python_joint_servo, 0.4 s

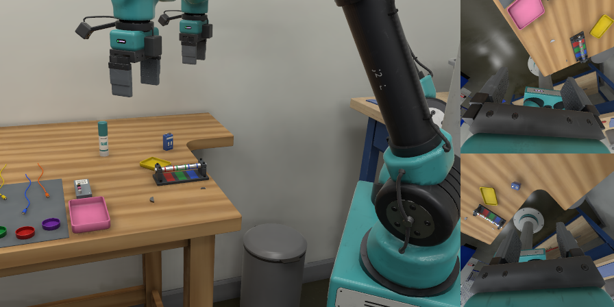R joints -14 29 89 -21 69 19, 639 -228 259, 0 0 -100, 6 -100 0, 64. L joints -18 20 100 -21 68 27, 565 213 287, 0 0 -100, 0 -100 0, 94. Camera 94 1013 513, 30 -88 -37, -94 -34 4
right.servo_j([-0.237, 0.506, 1.546, -0.366, 1.201, 0.327])
right.gripper.move(0.064)
left.servo_j([-0.309, 0.346, 1.748, -0.361, 1.183, 0.469])
left.gripper.move(0.094)

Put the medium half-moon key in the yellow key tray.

right.servo_j([-0.350, 0.549, 1.661, -0.375, 1.087, 0.294])
right.gripper.move(0.018)
